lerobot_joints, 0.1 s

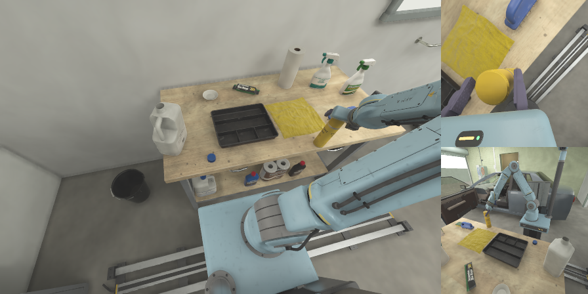R joints 96 29 44 124 70 -8 91, 344 -432 173, 47 -40 -79, -65 -76 0, 72. Torso joints 486. Base. Camera 9 168 679, 54 -13 -83, -23 -97 0
{"j1.pos": 95.9, "j2.pos": 29.5, "j3.pos": 44.2, "j4.pos": 123.8, "j5.pos": 69.6, "j6.pos": -8.4, "j7.pos": 90.9, "grip.pos": 100, "t1.pos": 486.4, "forward.pos": 0.0, "left.pos": 0.0, "turn_left.pos": 0.0}

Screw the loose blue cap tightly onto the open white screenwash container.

{"j1.pos": 92.7, "j2.pos": 26.5, "j3.pos": 39.6, "j4.pos": 124.0, "j5.pos": 72.0, "j6.pos": -4.9, "j7.pos": 88.2, "grip.pos": 75, "t1.pos": 486.5, "forward.pos": 0.0, "left.pos": -0.2, "turn_left.pos": 0.0}
